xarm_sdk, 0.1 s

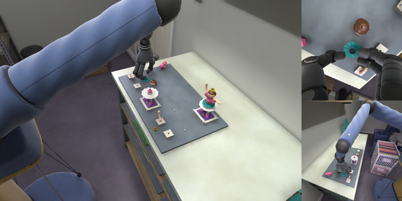R 788 82 40, 0 0 -100, -94 -34 0, 31, tips 0 -28 158, 15 25 160, -15 26 160. Camera 252 -729 764, 42 59 -69, 82 -57 1
arm.set_servo_cartesian([787.6, 82.2, 40.2, 179.8, 0.0, -69.9])
arm.set_gripper_position(171)
arm.move_thumb(0.0, -27.5, 158.3)
arm.move_index(15.2, 25.3, 159.8)
arm.move_middle(-15.2, 25.9, 160.5)

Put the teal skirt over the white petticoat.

arm.set_servo_cartesian([786.6, 80.2, 29.9, 179.7, 0.0, -70.0])
arm.set_gripper_position(170)
arm.move_thumb(0.0, -27.2, 159.2)
arm.move_index(15.2, 25.4, 159.7)
arm.move_middle(-15.2, 26.0, 160.4)
